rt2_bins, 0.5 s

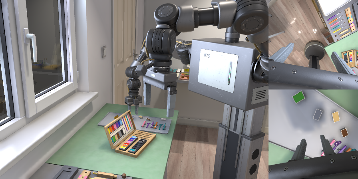R 183 -630 71, 0 1 -100, -100 7 0, 41. L 598 177 458, 0 0 -100, 0 -100 0, 110. Base. Camera 1089 809 756, -51 -81 -29, -85 53 2

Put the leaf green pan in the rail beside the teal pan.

0 131 49 116 126 128 168 159 128 128 128 128 128 128 0 128 128 128
